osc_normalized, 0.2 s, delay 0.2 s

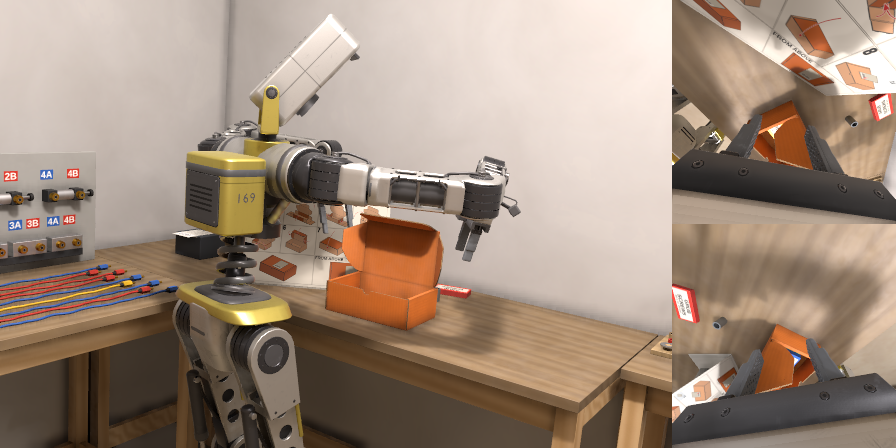R 472 -246 190, -5 23 -97, -58 -80 -16, 60. L 374 115 190, 7 -22 -97, 91 -39 15, 60. Base. Camera -927 -1347 538, 65 74 -17, 75 -65 7

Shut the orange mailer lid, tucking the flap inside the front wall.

[0.000, 0.000, 0.000, 0.000, 0.000, 0.000, -0.10, 0.000, 0.000, 0.000, 0.000, 0.000, 0.000, -0.10, 0.000, 0.000, 0.000]
